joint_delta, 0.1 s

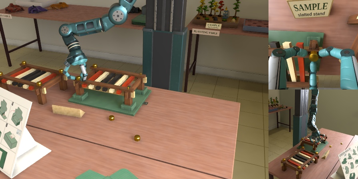R joints 65 26 54 32 -104 54, 293 -330 863, 0 0 -100, -47 -88 0, 36, tips 0 -27 136, 22 13 136, -23 13 137. Torso joints 835. Base. Camera 1345 387 1466, -82 -32 -47, -36 93 0

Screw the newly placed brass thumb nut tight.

R468557402382439272499t500500500i500500500m500500500 B500500500
